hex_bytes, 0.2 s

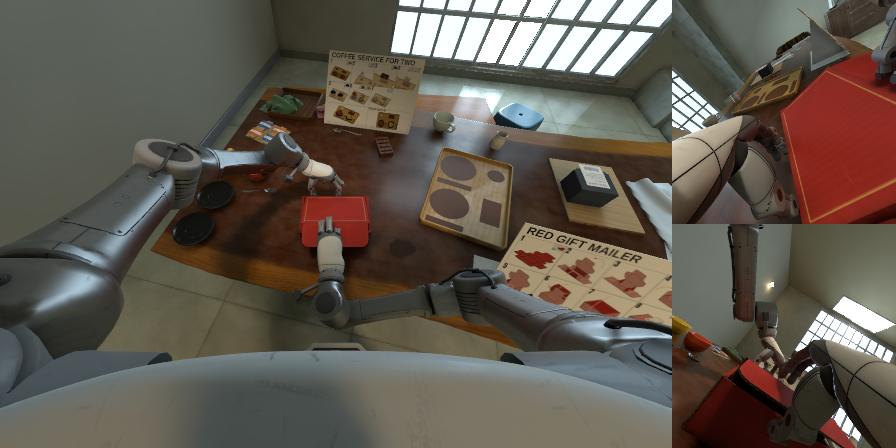R -28 638 365, 0 66 75, 0 -75 66, 60, tips 12 13 134, 26 89 135, 7 89 135, -11 43 71. L -36 679 557, 7 99 -7, -99 6 -14, 59, tips 12 -13 134, 26 -88 135, 7 -89 135, -11 -43 71. Base. Head 0 57. Camera 755, 0 84 54, 100 0 0

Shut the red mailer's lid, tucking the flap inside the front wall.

80093A74E9657FD8016CC8008008008008008008008008008008008008008008008008008006F0800800800800800800800800800800800800800800800800800
